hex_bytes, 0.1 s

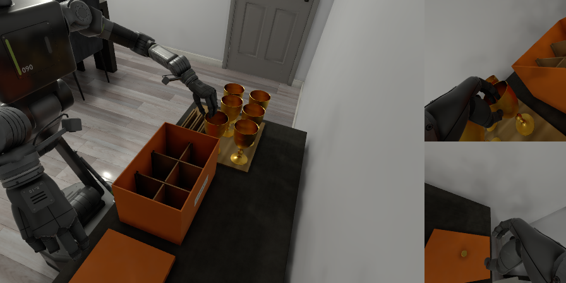R -219 492 254, 0 100 0, 71 0 -71, 52, tips 15 14 124, 24 80 125, 6 80 125, -10 40 66, -22 39 60. L 44 644 874, 33 90 -29, -69 44 58, 21, tips 15 -28 124, 24 -65 125, 7 -63 125, -10 -40 66, -21 -39 59. Base. Camera 826, 6 67 74, 100 -9 0

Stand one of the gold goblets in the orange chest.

80080080080080080075F8008008008008008008008008008008008008008008007FB80C818800800800D9F8017EF80D800800800800811800800800800800800800800800800
